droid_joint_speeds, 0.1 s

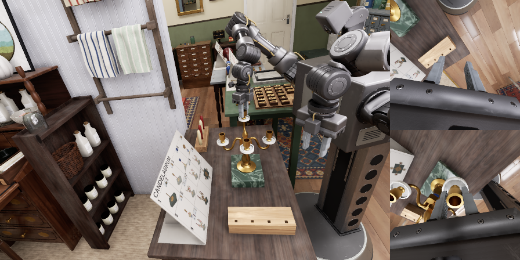R joints 138 28 -118 134 -57 26 70, 387 -185 279, 1 3 -100, -82 -57 -3, 28. L joints 153 42 -116 137 -66 44 -152, 339 259 361, -1 -3 -100, -40 92 -2, 41. Torso joints 657. Base. Camera 718 703 780, -8 -86 -51, -97 18 -15

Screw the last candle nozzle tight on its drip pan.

[0.03, 0.01, -0.08, 0.01, 0.09, -0.03, 2.17, 0.84, 0.00, 0.00, 0.00, 0.01, 0.00, 0.00, 0.01, 0.63, 0.001, 0.000, 0.000, 0.00]
